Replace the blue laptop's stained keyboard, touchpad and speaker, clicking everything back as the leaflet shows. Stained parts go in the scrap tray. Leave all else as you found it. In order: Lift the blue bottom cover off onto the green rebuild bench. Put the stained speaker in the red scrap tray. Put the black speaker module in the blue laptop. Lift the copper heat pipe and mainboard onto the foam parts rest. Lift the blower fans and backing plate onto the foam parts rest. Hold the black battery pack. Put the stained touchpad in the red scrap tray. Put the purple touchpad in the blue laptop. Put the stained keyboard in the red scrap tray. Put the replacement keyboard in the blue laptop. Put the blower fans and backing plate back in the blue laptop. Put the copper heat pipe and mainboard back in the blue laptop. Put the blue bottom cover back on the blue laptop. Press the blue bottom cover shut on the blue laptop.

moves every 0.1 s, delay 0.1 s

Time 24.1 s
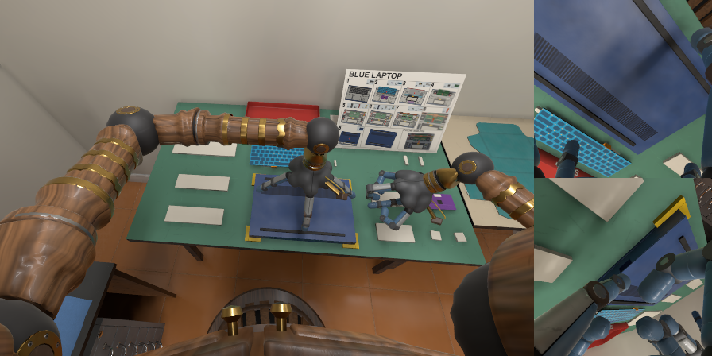C558 R578687347442582501418442502015t500500679i534500632m500535632r466500632e657609251 L521678349500600500498500400195t500610679i646500658m500390679r354500658e417604343 E492558

hold
hold
hold
hold
hold
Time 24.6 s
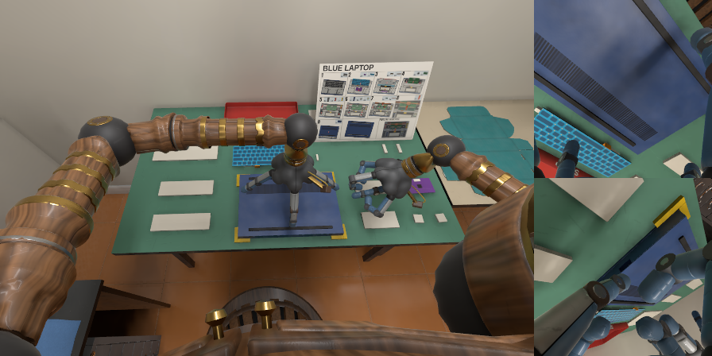C558 R573687350442582499418442499015t500500679i534500632m500535632r466500632e656609258 L517678350500600500502500400195t500610679i646500658m500390679r354500658e413604340 E490558

R492509500e503492513 L499513499t500498500m500502500
R485520501e502494520 L499527500t500495500m500505500
R483523501e497505517 L499531501t500495500m500505500
R485521501 L499527501t500496500m500504500
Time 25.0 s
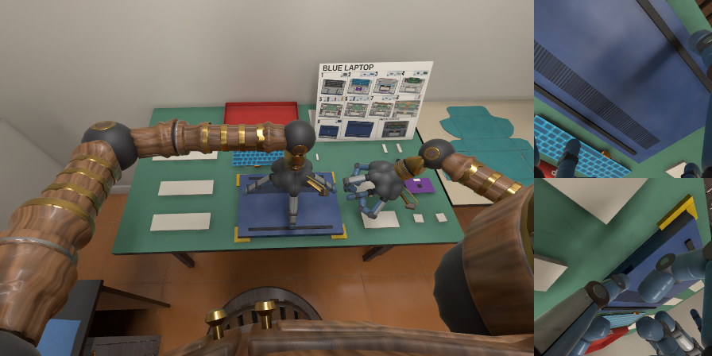C558 R569692351442582499418442499015t500500679i534500632m500535632r466500632e657607262 L517685350500600500502500400192t500606679i646500658m500394679r354500658e413607339 E490558

R490516500501500499500 L499519500t500494502i498500502m500510503r502500502
R494511498 L499513499t500501500i500500499m500501500r500500499
R498505498 L499509498t500497501i499500500m500507502r501500500
R499501499500500500500 L499508499t500488502i497500503m500519503r503500503
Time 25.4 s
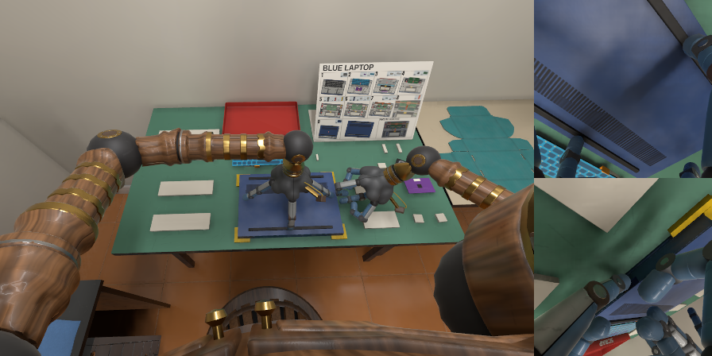C558 R565699351443582499418443498015t500500679i534500632m500535632r466500632e655611264 L517693350500600500502500400183t500602680i644500659m500400680r356500659e414611337 E490558

Lt500487502i494500505m500520503r506500505
L499506499t500489502i493500505m500516503r507500505
Lt500493501i492500506m500510502r508500506
Lt500495501i492500506m500506501r508500506
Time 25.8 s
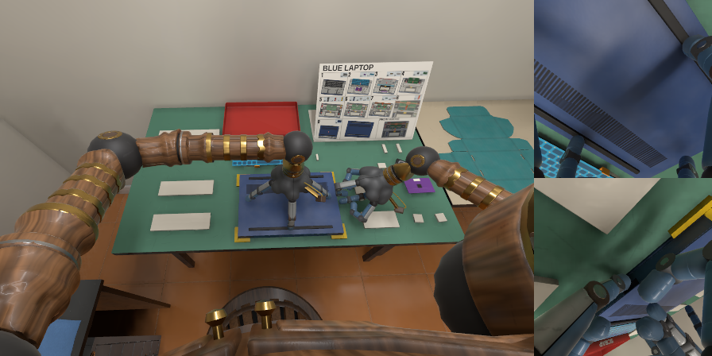C558 R566699351443582499418443498015t500500679i534500632m500535632r466500632e655612265 L517694351500600500502500400180t500601679i635500667m500402680r365500667e414612337 E490558

Lt500496501i493500505m500504501r507500505
Lt500497501i499500501m500502501r501500501
Lt500498500i505500496m500501500r495500496
R499498500 Lt500499500i507500495m500501500r493500495
Li507500495m501500500r493500495
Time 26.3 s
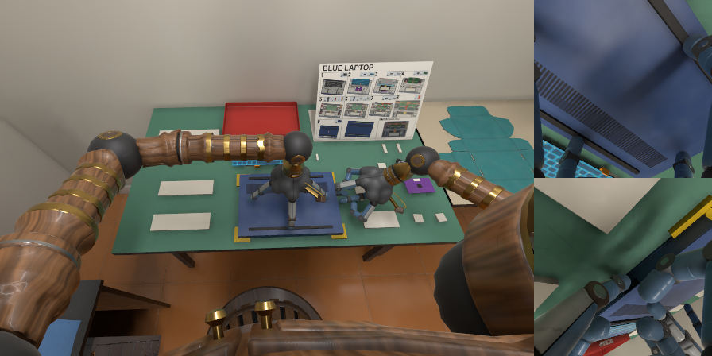C558 R566699351443582499418443498015t500500679i534500632m500535632r466500632e655612265 L517694351500600500502500400182t500602679i632500669m500400680r368500669e414612337 E490558

Li508500494r492500494
Lt500499501i506500495m500499501r494500495
Li504500496m500499500r496500496
R498499499 Lt500491502m500513502
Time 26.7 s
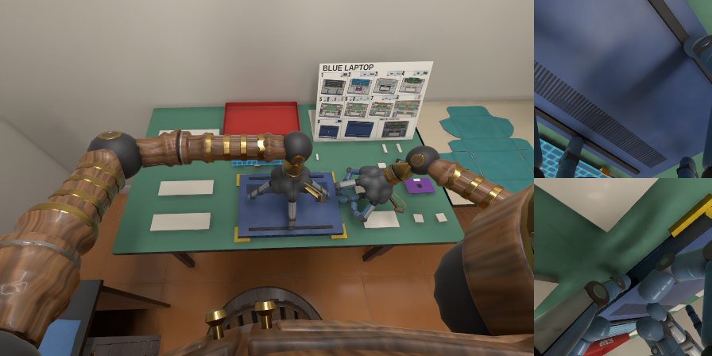C558 R565699352443582499418443498015t500500679i534500632m500535632r466500632e655612265 L517694351500600500502500400183t500602679i639500664m500400679r361500663e414612337 E490558

R495499499 L499505499t500479503i501500499m500530503r499500499
R492499499 Lt500467503i499500500m500548501r501500500
R492499499 Lt500463502i497500502m500552499r503500502
R494499499 Li497500502r503500502
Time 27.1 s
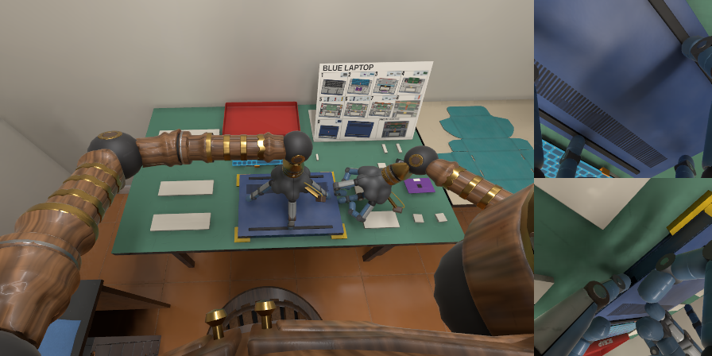C558 R564699352443582499418443498015t500500679i534500632m500535632r466500632e655612266 L517694351500600500502500400176t500599679i635500667m500403679r365500667e414612337 E490558

R495499499 Li499500501r501500501
R494500499 Li501500500r499500500
R493500499t500502499 Li501500499r499500499
R492500499
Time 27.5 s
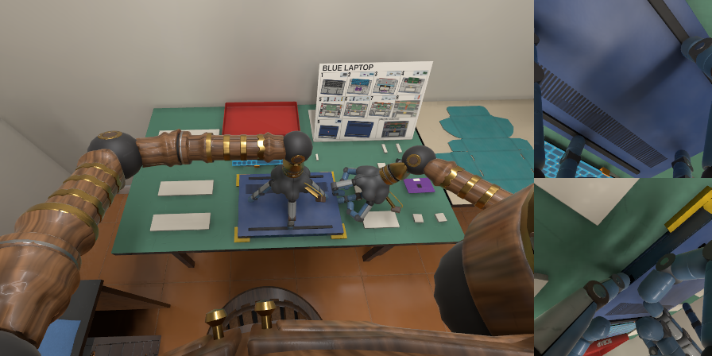C558 R562699352443582499418443498017t500498679i534500632m500535632r466500632e654612267 L516694351500600500502500400176t500599679i629500671m499403679r371500671e413612337 E490558

Li497500502r503500502
Rt500504498 Li495500503r505500503
hold
hold
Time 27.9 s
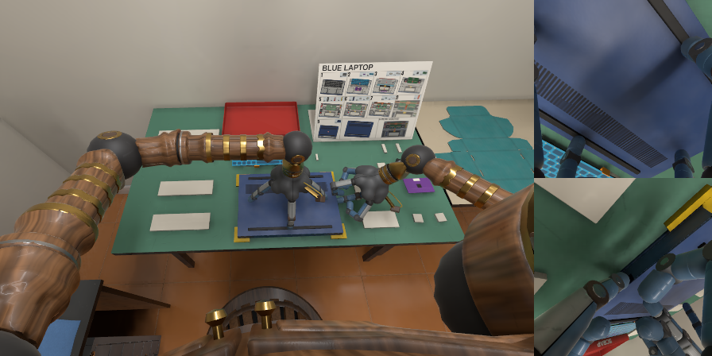C558 R562698352443582499418443498017t500498680i534500632m500535632r466500632e654612267 L516694351500600500501500400176t500599679i626500673m499403679r374500673e413612337 E490558

Rt500505497
Li498500501r502500501
Rt500506497
hold
Rt500506497 L500504499
L500501499i498500501r502500501
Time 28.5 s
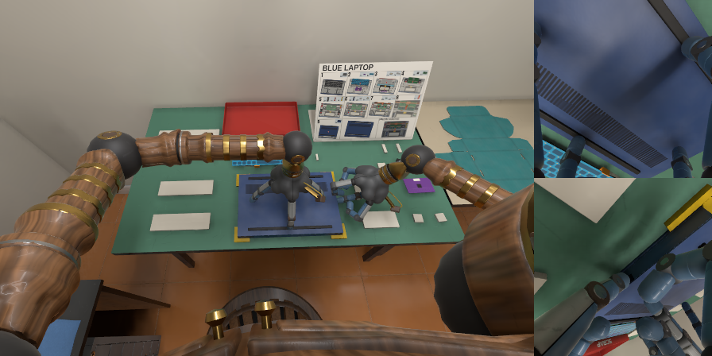C558 R562699352443582499418443498016t500498680i534500632m500535632r466500632e654612267 L516694351500600500501500400176t500599679i623500674m499403679r377500674e413612337 E490558

Rt500507496 L500499499e502497502
L500497499
L500494499
L500492499
L499490499
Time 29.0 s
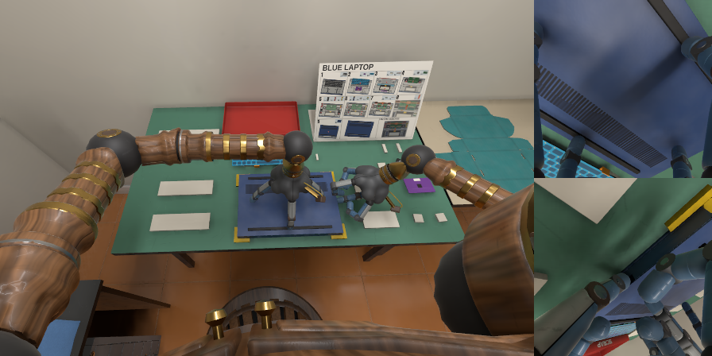C558 R562698351443582499418443498015t500500679i534500632m500535632r466500632e654612266 L516693350500600500501500400176t500599679i621500675m499403679r379500675e413611337 E490558

L499492498
R499500498t500506496 L499489499
R509499499 L499485499
R520496498500501498500t500505497 L499486499
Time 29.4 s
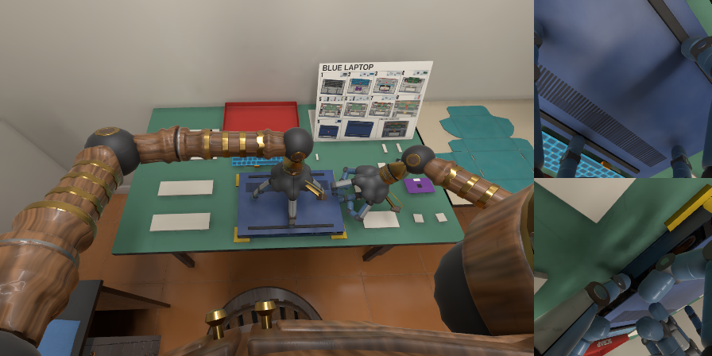C558 R563698351443582499418443498012t500503677i534500632m500535632r466500632e654612265 L516689350500600500502500400176t500599679i621500675m500403679r379500675e413609338 E490558

R527491496500502494500t500499501 L500492499
R529487493500503489500t500496503e512471498
R529483492499504485500t500495503
R529481491499504483500
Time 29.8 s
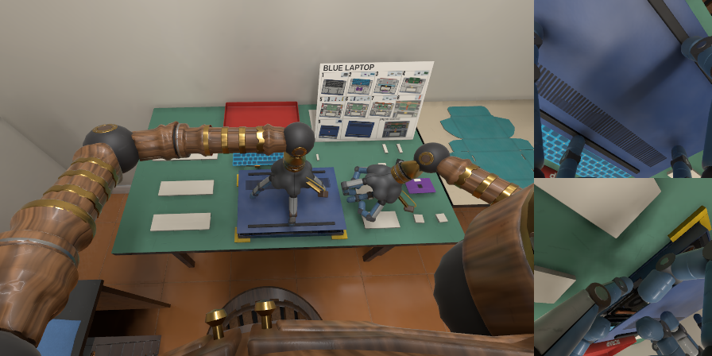C558 R575695349453588500412453502013t500502678i534500632m500535632r466500632e659600263 L517686351500600500502500400176t500599679i621500675m500403679r379500675e413608338 E490558

R528481490499505482500 L498499499
R528481490499505482500
R528481490499504482500
R529481491499504482500
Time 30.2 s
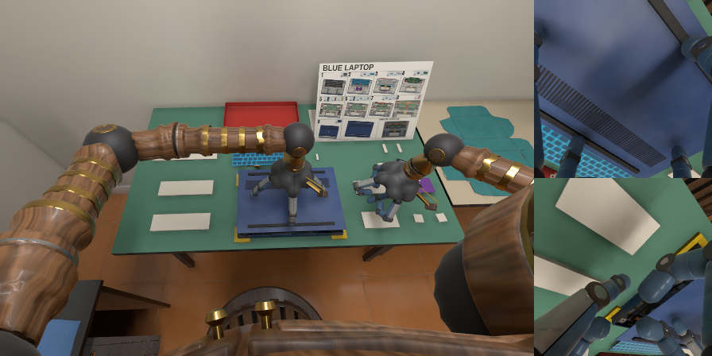C558 R589687345478597501403478509015t500500679i534500632m500535632r466500632e663586264 L516686350500600500502500400176t500599679i621500675m500403679r379500675e413608338 E490558

R529481491499505482500
R522485493499504486500
R509493496
R501498498
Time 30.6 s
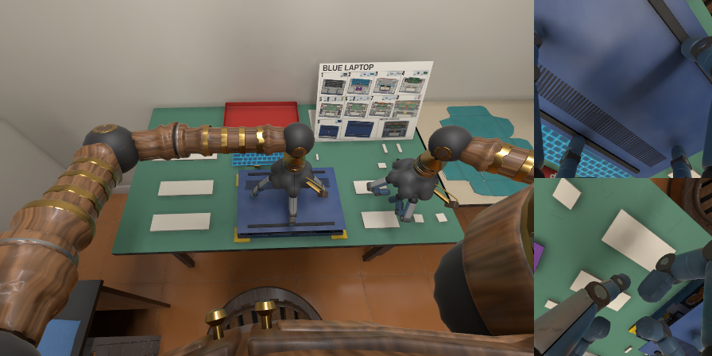C558 R600680342499600501401499515015t500500679i534500632m500535632r466500632e665577266 L516686351500600500502500400176t500599679i621500675m500403679r379500675e413608338 E490558

hold
hold
hold
hold
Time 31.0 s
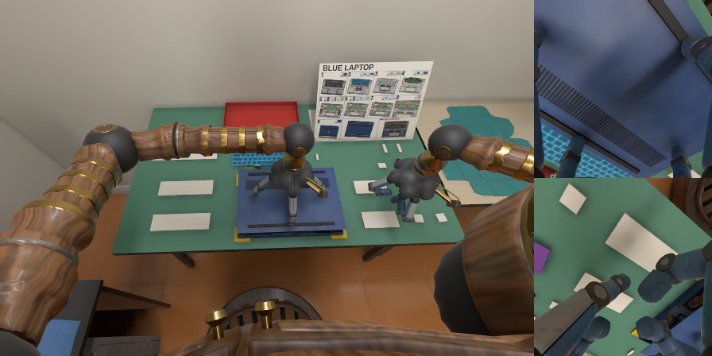C558 R600680342500600500401500515015t500500679i534500632m500535632r466500632e664577266 L516686350500600500502500400176t500599679i621500675m500403679r379500675e413608338 E490558

R498500498
hold
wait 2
Rt500494502i502500506m500501505r498500506
Rt500468510i521500529m500511525r480500530
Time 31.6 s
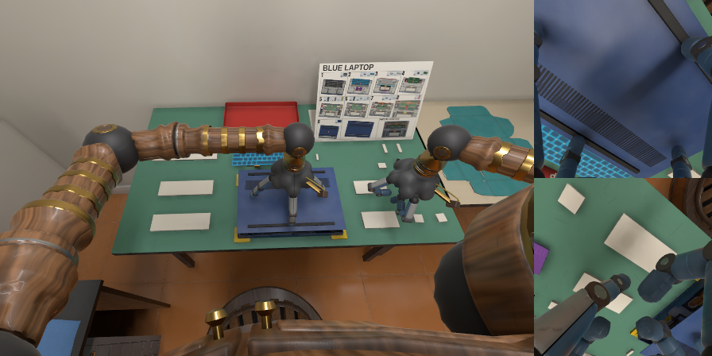C558 R600680342500600500401500515015t500500679i534500633m500535632r465500632e664577266 L516686350500600500502500400176t500599679i621500675m500403679r379500675e413608338 E490558

Rt500429511i560500544m500540544r437500543
Rt500416502i595500523m500559539r407500525
Rt500427490i587500495m500556520r414500495
Ri550500483
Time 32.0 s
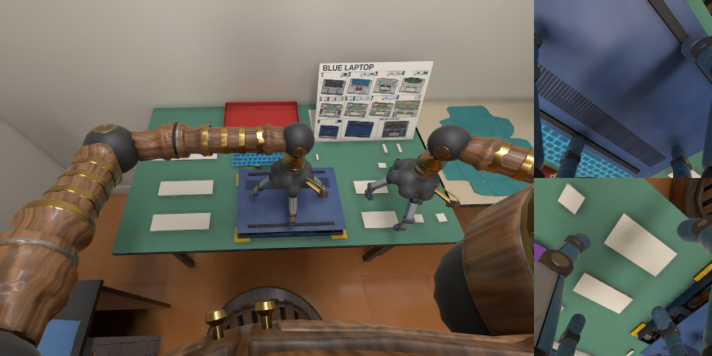C558 R600680342500600500401500515144t500419689i612500676m500583679r387500676e664577266 L516686350500600500502500400176t500599679i621500675m500403679r379500675e413608338 E490558

Rt500482493i519500487m500518499r481500487
Ri507500494m500509498r493500494
hold
Rt500502500m500500499
